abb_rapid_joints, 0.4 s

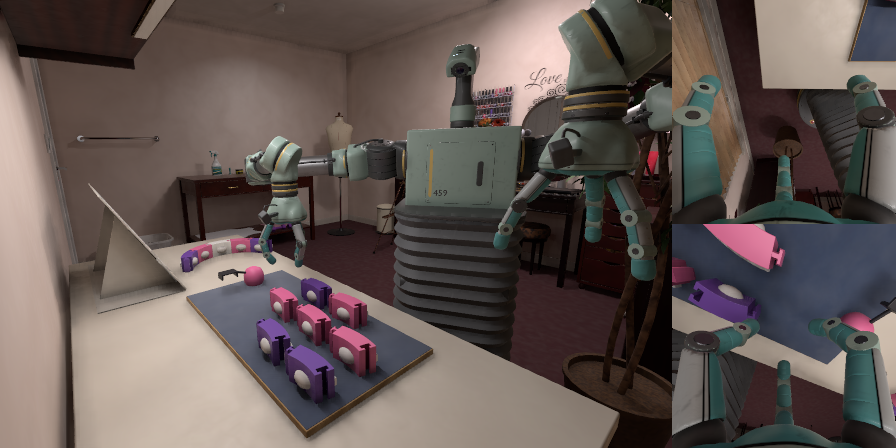R joints 72 77 -65 127 -130 120 -49, 356 -372 102, 1 2 -100, -52 -85 -2, 63, tips 0 -40 147, 34 20 147, -34 20 146. L joints 111 27 -97 82 -111 117 -74, 547 144 232, 0 0 -100, 0 -100 0, 142, tips 0 82 147, 71 -41 147, -71 -41 147. Torso joints 256. Base. Camera 1026 7 356, -91 -35 -22, -35 94 -2
T_ROB_R: MoveAbsJ [71.7,76.5,-64.6,127.4,-129.7,120.3,-49.4], vmax, fine, tool0;
T_ROB_R: g_MoveTo 63.5;
T_ROB_R: Set_thumb [0.0,-40.0,147.0];
T_ROB_R: Set_index [34.4,19.7,146.6];
T_ROB_R: Set_middle [-34.4,19.7,146.4];
T_ROB_L: MoveAbsJ [110.7,26.6,-97.2,81.6,-111.2,116.6,-74.4], vmax, fine, tool0;
T_ROB_L: g_MoveTo 142.1;
T_ROB_L: Set_thumb [0.0,82.0,146.6];
T_ROB_L: Set_index [71.1,-41.1,146.5];
T_ROB_L: Set_middle [-71.1,-41.0,146.5];
Set_torso [256.4];
Set_base [0.0,0.0,0.0];

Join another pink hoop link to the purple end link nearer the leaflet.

T_ROB_R: MoveAbsJ [81.9,53.4,-74.5,111.8,-134.6,123.9,-62.9], vmax, fine, tool0;
T_ROB_R: g_MoveTo 63.8;
T_ROB_R: Set_thumb [0.0,-40.1,147.0];
T_ROB_R: Set_index [33.6,19.1,146.7];
T_ROB_R: Set_middle [-34.4,19.9,146.3];
T_ROB_L: MoveAbsJ [111.0,26.6,-97.1,81.6,-111.1,116.8,-74.5], vmax, fine, tool0;
Set_torso [253.9];
